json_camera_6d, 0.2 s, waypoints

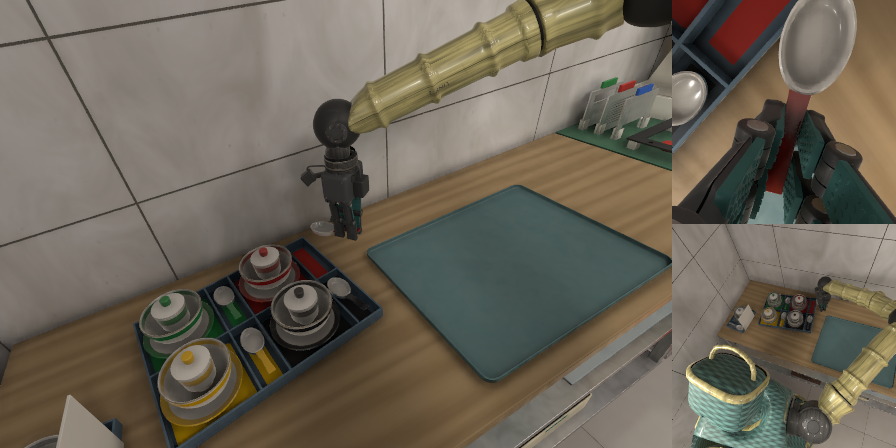R 26 8 758, 10 80 59, 45 -56 69, 12. Base. Camera 559, -11 -80 -59
{"arm": {"position": [0.026, 0.008, 0.758], "rotation": [-0.886, -0.195, 0.420, 0.452, -0.563, 0.692], "gripper": 0.012}, "base": [0.000, 0.000, 0.000]}

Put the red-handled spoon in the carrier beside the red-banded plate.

{"arm": {"position": [0.001, 0.019, 0.757], "rotation": [-0.803, -0.286, 0.523, 0.588, -0.527, 0.614], "gripper": 0.000}, "base": [0.000, 0.000, 0.000]}
